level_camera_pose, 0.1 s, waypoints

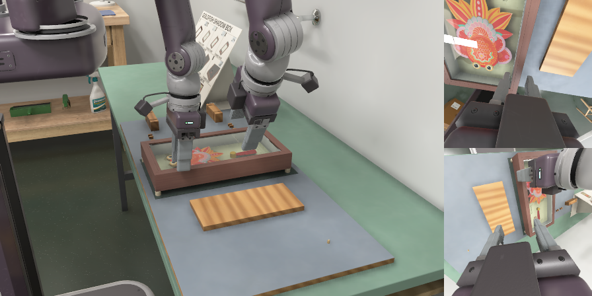R 42 325 756, -17 87 47, -28 -50 82, 66. L -88 435 834, -8 100 -2, 34 0 -94, 35. Base. Camera 524, 0 44 90, 100 0 0
R510581439483587547472450582066 L478609459492600498534500406035 B500500500

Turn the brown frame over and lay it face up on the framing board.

R510581439483586548472449582066 L478584458493600497534500406060
